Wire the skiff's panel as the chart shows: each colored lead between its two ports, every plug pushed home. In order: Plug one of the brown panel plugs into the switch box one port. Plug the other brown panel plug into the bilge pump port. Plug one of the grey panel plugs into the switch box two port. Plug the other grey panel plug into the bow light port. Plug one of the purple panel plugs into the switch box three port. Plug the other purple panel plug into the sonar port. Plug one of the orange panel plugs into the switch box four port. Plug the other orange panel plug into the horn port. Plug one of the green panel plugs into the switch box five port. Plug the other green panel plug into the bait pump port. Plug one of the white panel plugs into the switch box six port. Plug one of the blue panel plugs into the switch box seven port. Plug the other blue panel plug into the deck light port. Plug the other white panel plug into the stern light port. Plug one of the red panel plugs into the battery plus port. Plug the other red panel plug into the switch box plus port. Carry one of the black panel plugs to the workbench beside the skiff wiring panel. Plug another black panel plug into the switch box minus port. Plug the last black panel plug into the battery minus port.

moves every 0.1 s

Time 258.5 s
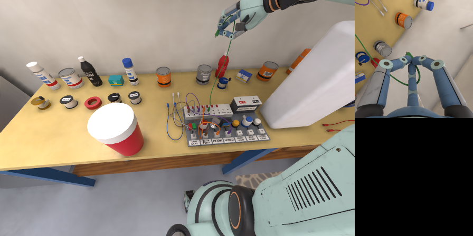C555 R545540384450558565476419554005t500485647i507500643m491500643e553505261 E495555

R556514481507505488500
R552525475504504488500
R547534470501503488500
R542540468499503489500
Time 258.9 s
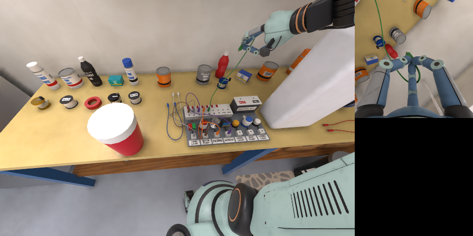C555 R568551373464561571465421550005t500485647i507500643m491500643e552504252 E495555

R539544466497502490500
R536547466496501491500
R534548466496501491500
R532549467495501492500
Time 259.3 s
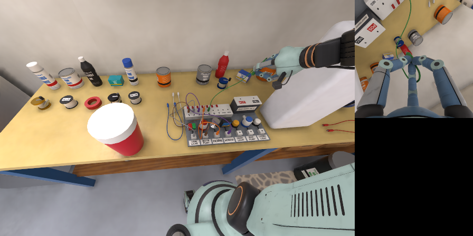C555 R584571359474568569455428553005t500485647i507500643m491500643e550504249 E495555

R531551467494501493500
R530553468493500494500
R528555469493499495500
R525556470492498497500
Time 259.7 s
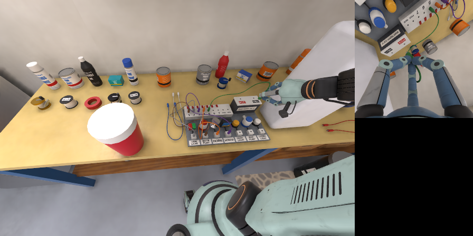C555 R597593345479575563449437558005t500485647i507500643m491500643e553504253 E495555

R522558472492497498500
R520559475492497500500
R517559478491498503500
R512556484491500505500
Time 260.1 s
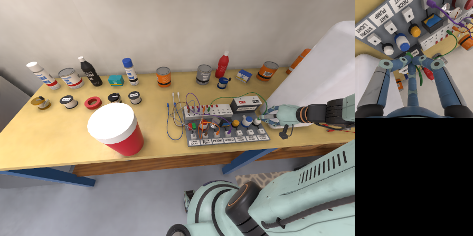C555 R605619334475581553448443563005t500485647i507500643m491500643e568507263 E495555

R508550490492501506500
R504535495494501506500
R502522498496500504500
R500510499
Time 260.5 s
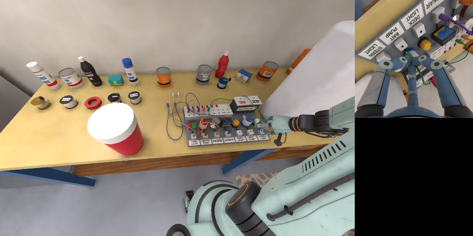C555 R607633332469583547453444568005t500485647i507500643m491500643e580513272 E495555

R500503500499500500500
hold
R500500500
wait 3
R500504498
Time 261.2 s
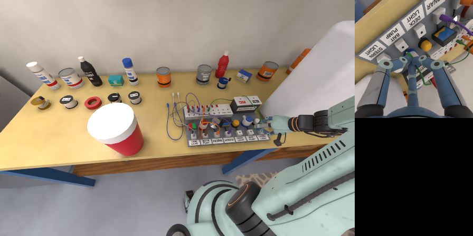C555 R607633332469583546453444568004t500485647i507500643m491500643e581514273 E495555

R500508496501500501500
R500511496502500501500
R500510497
R500507500
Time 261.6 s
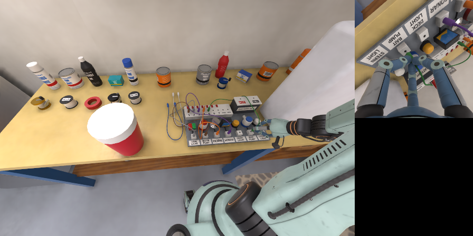C555 R607637331468582548453443567004t500485647i507500643m491500643e584515274 E495555

R500504502
R500502502
R500502502
R500503502
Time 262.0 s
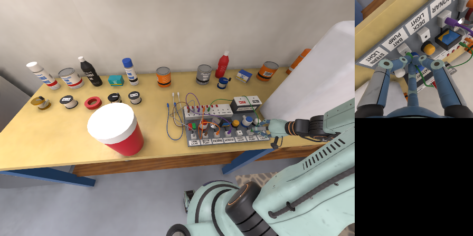C555 R607639332468582548453443567004t500485647i507500643m491500643e585516275 E495555

R500503501
R500504500t500498500
R500505499t500496500
Rt500494500
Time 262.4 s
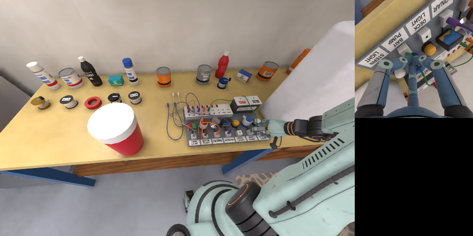C555 R607640332468582548453443567004t500485647i507500643m492501643e586517276 E495555

R500503500500501501500t500497500
Rt500501500
R500503500500500500500
hold
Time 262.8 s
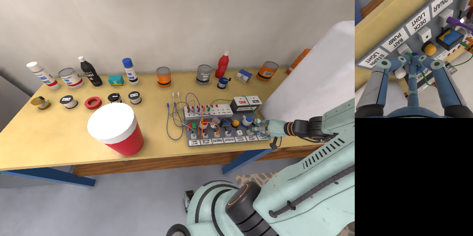C555 R607640332468581548454442567005t500483647i507500643m492501643e586517276 E495555

hold
R500504499
R500505499
R500507499
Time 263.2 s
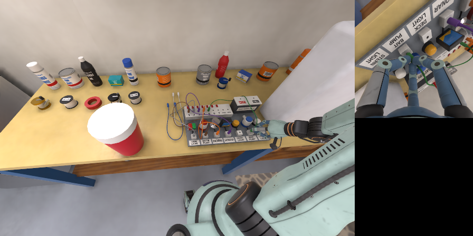C555 R607640332468581549454442567005t500484647i507501644m492501643e586517276 E495555

R500508499
R501509499
R500508500
hold
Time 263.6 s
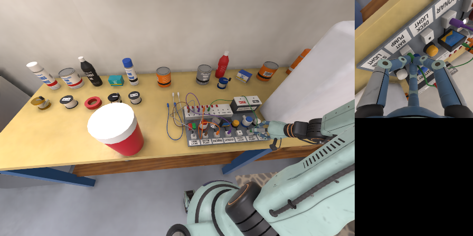C555 R608642331468581549454442567005t500484647i507502644m492503643e588518277 E495555

hold
Rt500494500i514510503m487510504
Ri516512503m485511504
R499504501i518513504m482512505
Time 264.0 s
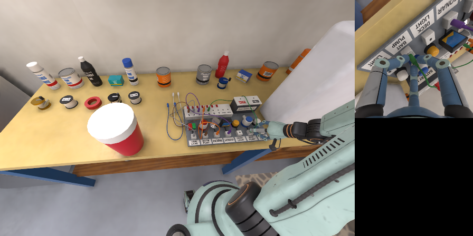C555 R608643331468581548454442567024t500479647i517510646m483510646e588518277 E495555

R499500501i508506502m491506502
R500497500i500500501m499500500
R501496499i497497500m504497499
R502494497i497497499
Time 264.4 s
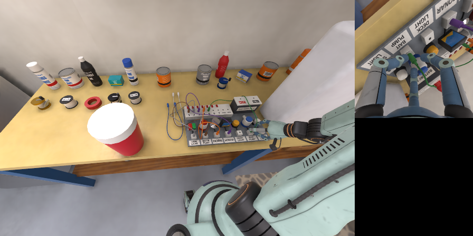C555 R608642331468582548454442567030t500478647i521512647m479512647e587518276 E495555

R503489496
R505480493500499500500
R506472490501497498500
R503461490503494495500
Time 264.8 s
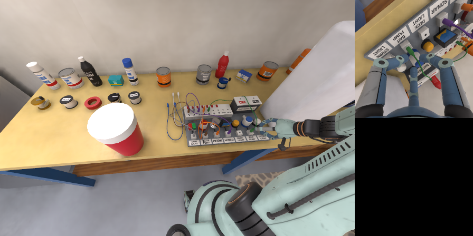C555 R610632328469582548450442565028t500478647i519511646m481511647e583514271 E495555

R498452494506489492500
R488448500508484489500
R477447506510480486500
R465450512511477483500
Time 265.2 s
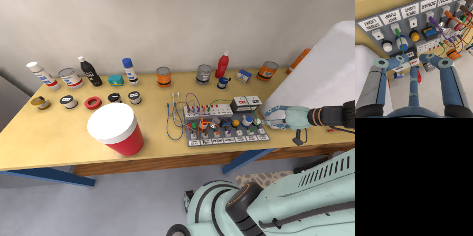C555 R603609328472581551426448542028t500478647i519511646m481511647e565506260 E495555

R456457515512476482500
R450465518512476482500
R446471520511477483500
R443477521511477482500
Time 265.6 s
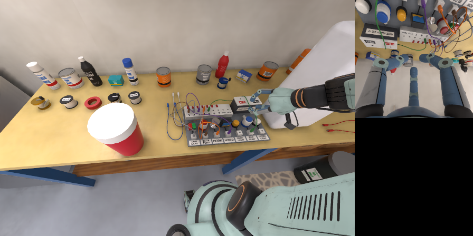C555 R580594337476580555405468504028t500478647i519511646m481511647e547504245 E495555

R441481521511477482500
R440486521510477481500
R439490522510477481500
R438493523510477481500
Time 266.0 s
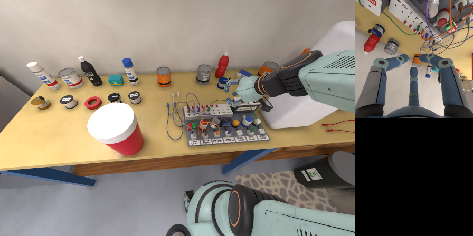C555 R554588346480578559405499468028t500478647i519511646m481511647e545504233 E495555

R438496523509477481500
R438499523509477480500
R437501524509477480500
R435503524509477479500
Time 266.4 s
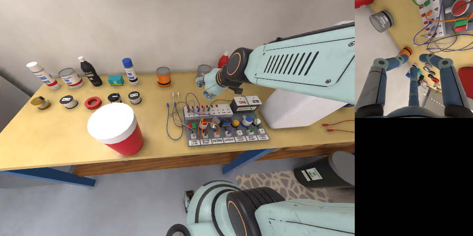C555 R527587356484576562426532441028t500478647i519511646m481511647e552504238 E495555

R435506523508478479500
R435508523508478479500
R436512523508478479500
R437517523507478479500
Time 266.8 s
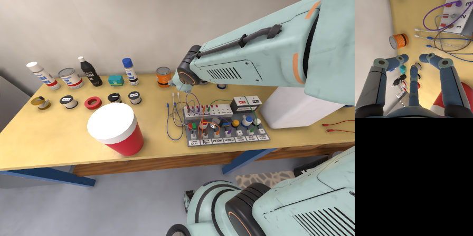C555 R500591366488574566463558428028t500478647i519511646m481511647e547504255 E495555

R440520522506479479500
R448523519506480480500
R458524515505483483500
R472521510504488488500
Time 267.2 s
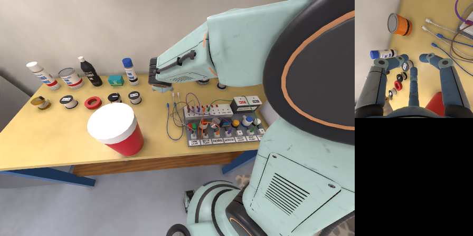C555 R479600374491572568501569427028t500478647i519511646m481511647e534510271 E495555

R485516506503493492500
R494508503501496496500
R498503501
hold
hold
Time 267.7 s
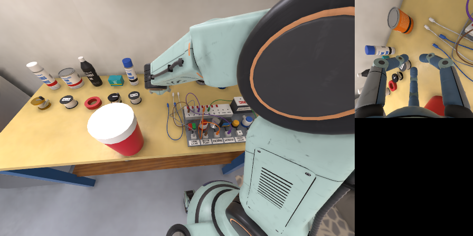C555 R476603375491572569509570429028t500478647i519511646m481511647e530512275 E495555

hold
hold
B500496500
B500489500
B500481500
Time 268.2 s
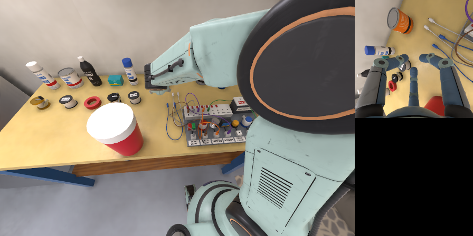C555 R477603375491572569509570429028t500478647i519511646m481511647e531512275 E495555

B500475500
B499471500
B499468500
B500468500
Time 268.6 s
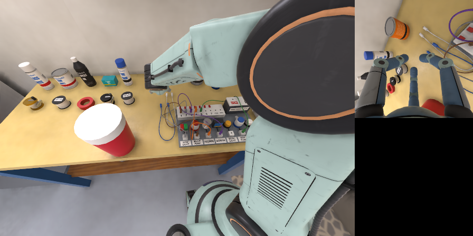C555 R476603375491572569509570429028t500478647i519511646m481511647e530512275 E495555

B500470500
B499474500
B499478500
B500485500
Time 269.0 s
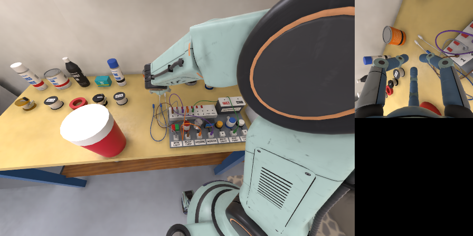C555 R476603375491572569508570429028t500478647i519511646m481511647e529512275 E495555

B500493500
hold
hold
hold
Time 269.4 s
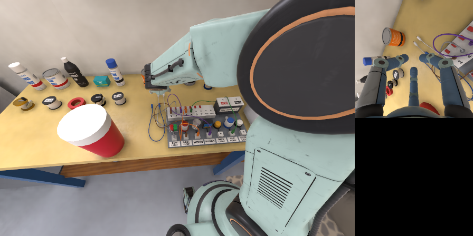C555 R476603375491572569509570429028t500478647i519511646m481511647e530512275 E495555

hold
hold
hold
hold
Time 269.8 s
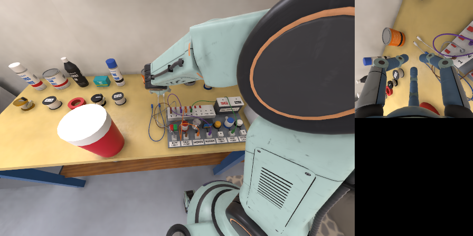C555 R476603375491572569509570429028t500478647i519511646m481511647e530512275 E495555

R500504504
R500509508
R499517515
R498525521
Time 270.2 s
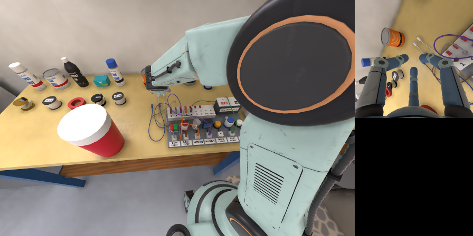C555 R476607378491572569509570429028t500478647i519511646m481511647e527514279 E495555

R498536526
R498543530
R498547530
R498546527
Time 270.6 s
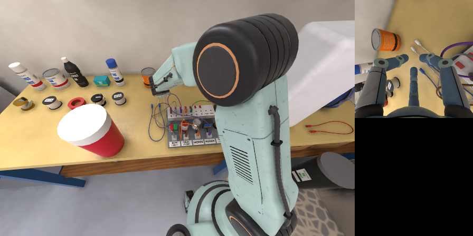C555 R475625390491572569509569428028t500478647i519511646m481511647e520524293 E495555

R498542523
R498535518
R499524512
R499515507
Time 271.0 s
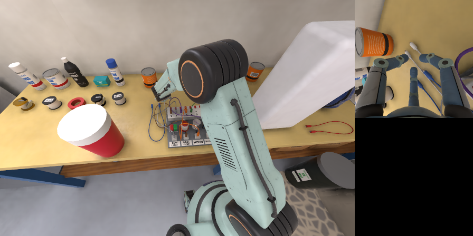C555 R475640398491572569509569428028t500478647i519511646m481511647e516535303 E495555

R499507503
R500502501
hold
hold
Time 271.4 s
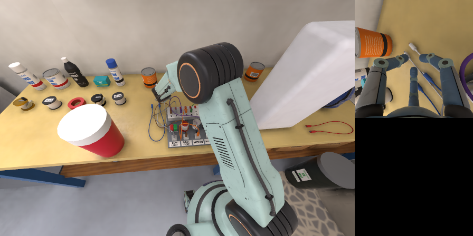C555 R475642399491572569509570429028t500478647i519511646m481511647e515536304 E495555

hold
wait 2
R500503504
R499505509500501500500
R499509515500502500500
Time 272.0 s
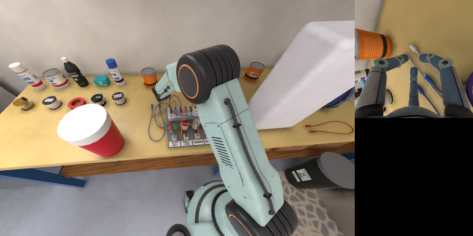C555 R475643402492572569508570429028t500478647i519511646m481511647e515538305 E495555

R498512519500502500500
R498514520501502500500
R499515518
R499516512500501500500
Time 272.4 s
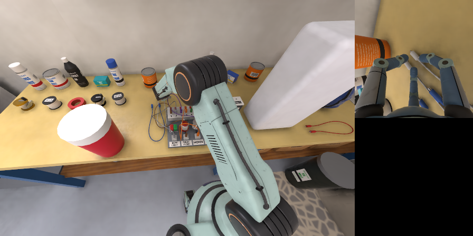C555 R474650410494572570506570429028t500478647i519511646m481511647e513546311 E495555

R499515506
R500512502
R500508501
R500507500
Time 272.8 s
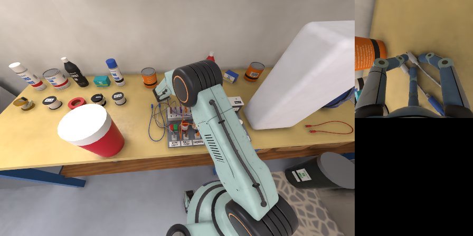C555 R474654411494572570506570429026t500478647i519509645m481508646e511550313 E495555

R500507501i500502501
Ri500504502m500504501
Rm500506502
Ri500506502
Ri501507502m499507502
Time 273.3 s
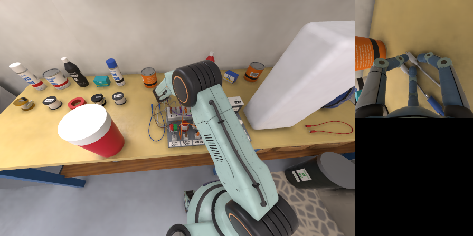C555 R474654411494571570506570429025t500478647i518507645m481507645e511550314 E495555

Ri501508502m499508502
Rt500503500i491498501m509498501
Ri485495495m515495495
Ri486495495m514496495
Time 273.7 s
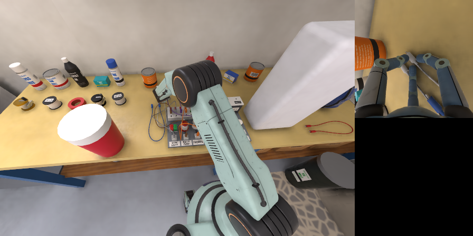C555 R474654411494571570506570429020t500479647i516506646m484506646e511550314 E495555

Ri494499497m506499497
Ri499503501m501503501
Ri497502501m503502501
hold
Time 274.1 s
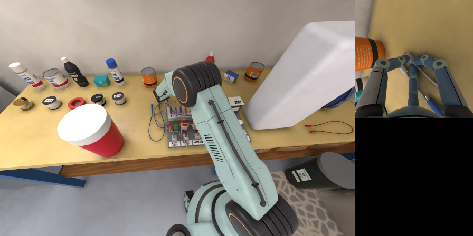C555 R474655411494572570506570429010t500481647i509503644m491503644e511551314 E495555

hold
hold
hold
Rt500504500i484494489m516493489
hold
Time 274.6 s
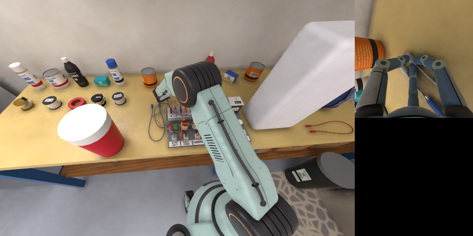C555 R474655411494572570506570429008t500482647i509502644m491502644e511551314 E495555

hold
Rt500505499i485496491m515496491
Rt500507498
Rt500510497
